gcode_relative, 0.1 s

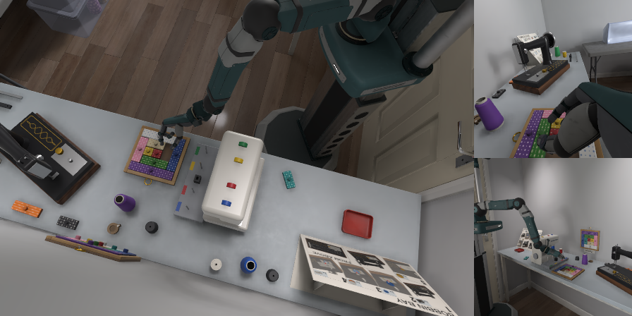R 726 104 122, 49 59 -64, 76 -65 -2, 13, tips 15 27 124, 15 67 126, 6 43 74. Base. Camera 633 549 1141, -13 -31 -94, -96 27 5

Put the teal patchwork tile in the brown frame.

G91 G1 X-13.7 Y8.6 Z18.7 A-0.2 B0.0 C0.8 S12.9
